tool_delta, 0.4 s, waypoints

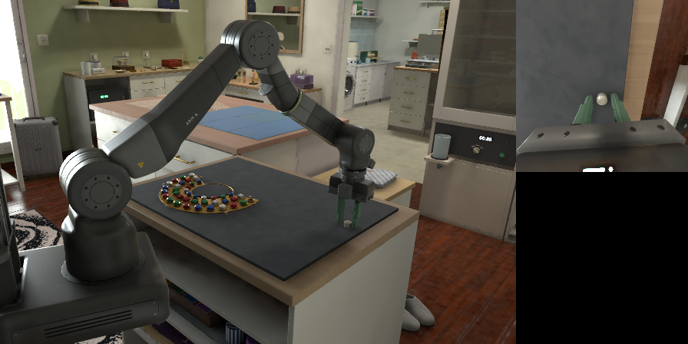R 253 506 1056, 0 100 0, 79 0 -62, 33. Base. Camera 533, 1 33 94, 100 -2 0

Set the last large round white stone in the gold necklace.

R500500500500500500467 B500500500
